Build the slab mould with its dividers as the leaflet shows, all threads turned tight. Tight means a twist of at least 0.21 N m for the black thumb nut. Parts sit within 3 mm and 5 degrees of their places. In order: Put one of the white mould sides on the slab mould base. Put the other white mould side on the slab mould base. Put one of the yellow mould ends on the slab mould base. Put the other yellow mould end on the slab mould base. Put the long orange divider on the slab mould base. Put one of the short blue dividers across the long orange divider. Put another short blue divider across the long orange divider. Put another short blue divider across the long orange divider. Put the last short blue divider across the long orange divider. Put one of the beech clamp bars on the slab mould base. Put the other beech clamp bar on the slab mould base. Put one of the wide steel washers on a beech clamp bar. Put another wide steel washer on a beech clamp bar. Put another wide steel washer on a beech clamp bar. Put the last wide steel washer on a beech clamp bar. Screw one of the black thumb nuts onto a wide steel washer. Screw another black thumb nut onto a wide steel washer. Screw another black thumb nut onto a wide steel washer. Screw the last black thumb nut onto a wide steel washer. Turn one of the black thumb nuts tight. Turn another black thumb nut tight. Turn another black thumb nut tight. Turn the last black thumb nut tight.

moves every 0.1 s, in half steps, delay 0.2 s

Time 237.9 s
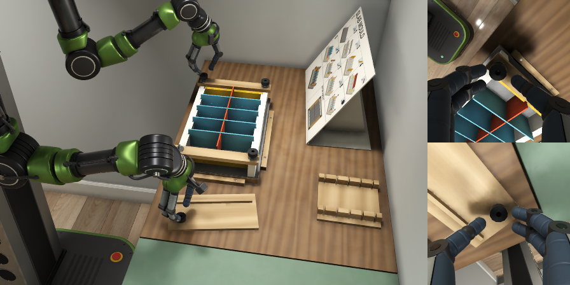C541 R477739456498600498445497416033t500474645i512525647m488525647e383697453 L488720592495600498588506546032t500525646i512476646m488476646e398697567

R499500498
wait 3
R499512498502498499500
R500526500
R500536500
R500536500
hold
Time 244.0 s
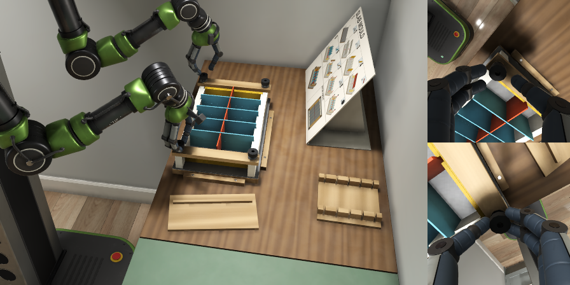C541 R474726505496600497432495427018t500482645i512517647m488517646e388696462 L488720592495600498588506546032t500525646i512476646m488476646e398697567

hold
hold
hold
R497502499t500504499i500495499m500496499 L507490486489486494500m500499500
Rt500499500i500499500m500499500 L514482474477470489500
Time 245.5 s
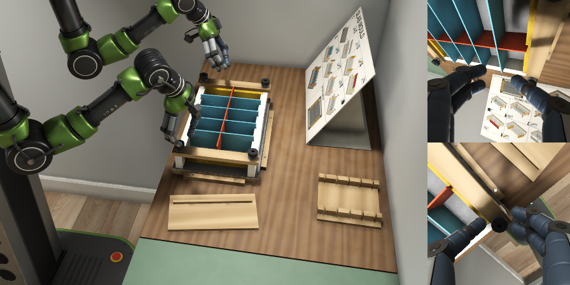C541 R479717500510598483436493423033t500475645i512525647m488524647e389695464 L506705577549574455528536589032t500525646i512476646m488475646e399697567

R561454470444418460500 L551444520435416473500
R562450478442418461500 L547446529435416475500
R563448488442418461500 L538448540434418476500
R561446498440418462500 L533450547434418476500
R555444510440418462500 L523456555434416476500
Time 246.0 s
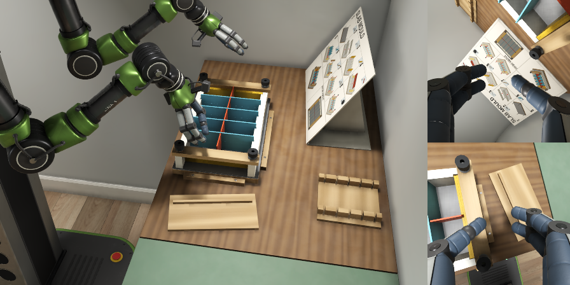C541 R492707493550579465480471406033t500475645i512525647m488524647e390695464 L518694581584544467489571569032t500525646i512476646m488475646e399697567

R550442518440418462500 L517462560432416477500
R544444528440418462500 L506470566432416477500
R537446538439418464500 L499476569431416479500
R530448546437418465500 L488484569431418479500
R522452552437418465500 L482492570431418479500
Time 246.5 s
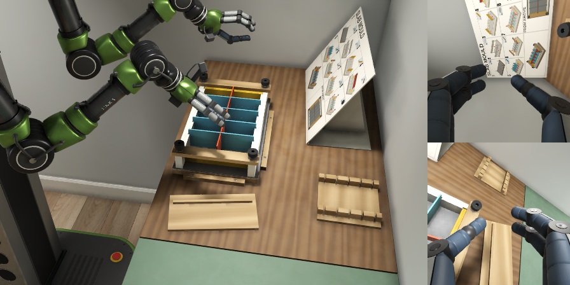C541 R503697497582551475515438423033t500475645i512525647m488524647e389695464 L522687593597524501477594524032t500525646i512476646m488475646e398697567

R514458558437418465500 L472502568432418481500
R504464562438418467500 L466510564430418482500
R495472566437418468500 L458520557428418483500
R485478568435418469500 L453526551428418483500
R476486566435418469500 L447534542429418484500
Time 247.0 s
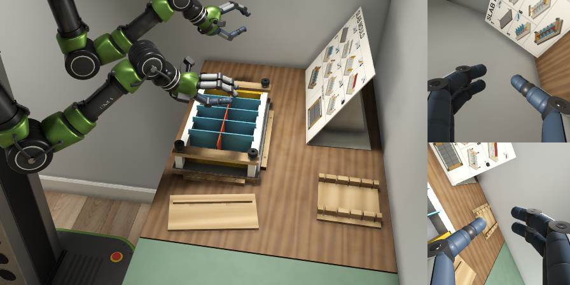C541 R507688508596526510528409470033t500475645i512525647m488524647e388695464 L518686608587522545492594467032t500525646i512476646m488475646e397697567

R470494564435418469500 L443540533429418484500
R462504560435420469500 L441546521429418484500
R455512556434420471500 L439550511427418485500
R449520548434420471500 L440554499428420487500
R447526542432420472500 L440554490426420488500
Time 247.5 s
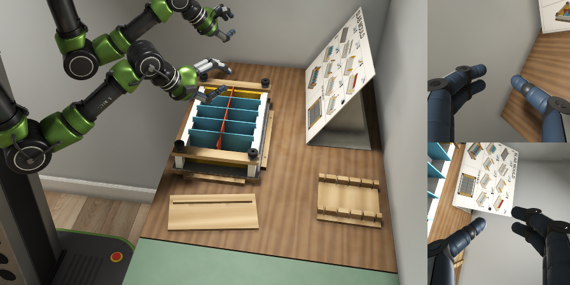C541 R502686523583520552508403525033t500475645i512525647m488524647e388696464 L507695616557544570532567433032t500525646i512476646m488475646e396697567

R443534533432420472500 L443556478426420488500
R441540525431420475500 L447554467426420488500
R440546513431420475500 L451554457426420488500
R439550502431420475500 L456552448427422490500
R440554490431420475500 L462548438425422491500
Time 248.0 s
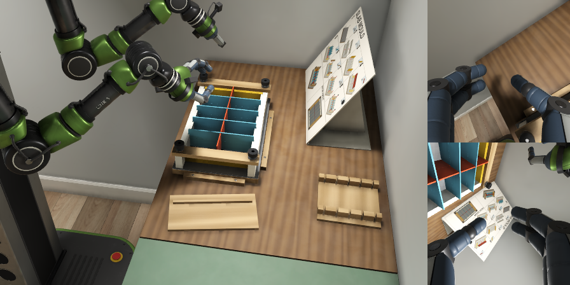C541 R491693531552539576467427559033t500475645i512525647m488524647e387696464 L495707613524575561573528438032t500525646i512476646m488475646e395697567

R442556480429422476500 L469544433426424492500
R448556469430422477500 L477538431430428493500
R453556460428422478500 L484534432435434493500
R459554450428422478500 L489528439444442493500
R464552442428422478500 L494524450454452495500
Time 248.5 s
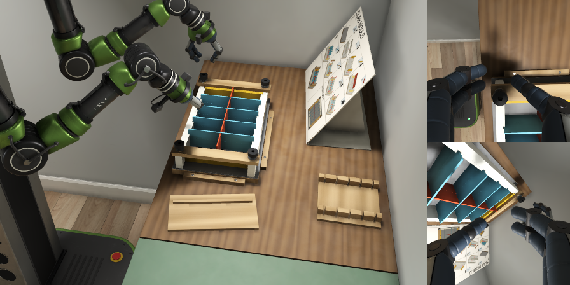C541 R479704528519569570425465556033t500475645i512525647m488524647e385696463 L488717600506597525597500477032t500525646i512476646m488475646e393697566

R472548436429424480500 L497514466470470496500
R481544430429426480500 L498508481484484499500
R490538430432430481500
R495534432435434484500
R497530442445444486500
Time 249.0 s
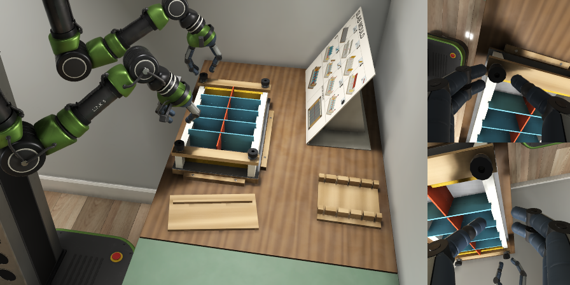C541 R473715516503594534402497518033t500475645i512525647m488524647e384696463 L488721592505600501600495504032t500525646i512476646m488475646e391698565

R501524451456454490500
R500516467470470492500
hold
hold
hold
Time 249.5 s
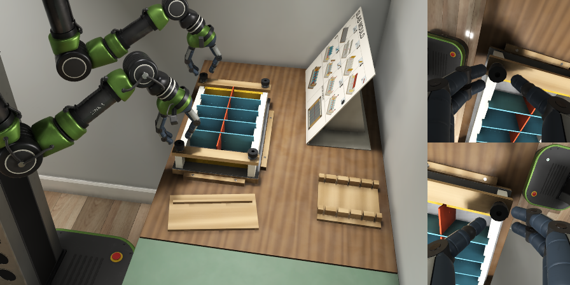C541 R473721505505600502402505482033t500475645i512525647m488524647e382697462 L487721592505600500600495504032t500525646i512476646m488475646e391698565

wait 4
L497496497
hold
hold
hold
R499508498 L497510499
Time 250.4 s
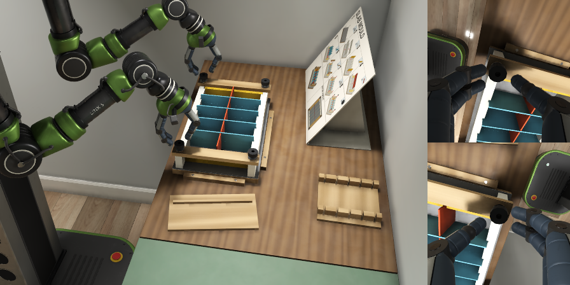C541 R473721505505600501402505482033t500475645i512525647m488524647e382697462 L487721591505600500600495504032t500525646i512476646m488475646e391698565

R499520498 L497520499
R497530499 L497530499
R497532497 L499530498
R495522498 L497522497
R493512494 L495512498
R487504482 L495502498
